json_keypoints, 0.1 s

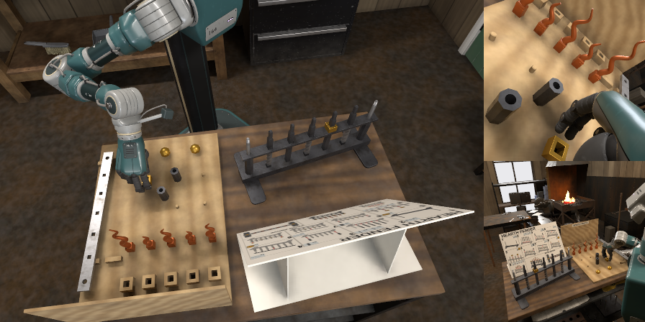R 280 -464 38, -4 -5 -100, 76 -64 1, 36, tips 15 21 124, 24 72 125, 7 72 126, -10 41 66, -22 39 60. Base. Camera 799 -569 823, -39 36 -85, 72 70 -4
{"arm": {"points": [284.3, -457.8, 157.9, 258.5, -446.0, 37.9, 301.2, -482.0, 38.2], "thumb": [15.3, 21.4, 124.2], "index": [24.3, 72.0, 125.4], "middle": [6.6, 72.4, 125.5], "ring": [-10.0, 40.7, 66.0], "little": [-21.7, 38.7, 59.7]}, "base": [0.0, 0.0, 0.000]}

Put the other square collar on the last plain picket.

{"arm": {"points": [284.2, -457.8, 150.5, 258.5, -445.9, 30.6, 301.3, -482.0, 30.9], "thumb": [15.4, 21.9, 124.2], "index": [24.2, 71.7, 125.3], "ring": [-10.0, 40.8, 65.7], "little": [-21.2, 39.2, 59.4]}}
